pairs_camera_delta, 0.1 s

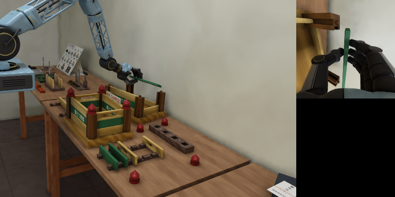R -82 -138 1876, 59 29 76, 38 -92 5, 7, tips 0 -15 174, 30 16 178, 0 16 178, -30 15 178. Base. Camera 648, 7 -95 -30

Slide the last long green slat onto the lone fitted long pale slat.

position x=+2 y=-9 z=-2 rotation rx=-7.5 ry=-2.7 rz=+6.8 grip=-7 thumb thumb_x=+0 thumb_y=+19 thumb_z=-9 index index_x=+0 index_y=-14 index_z=-6 middle middle_x=+0 middle_y=-14 middle_z=-5 ring ring_x=+0 ring_y=-11 ring_z=-4 | base forward=+0 left=+0 turn_left=+0.0
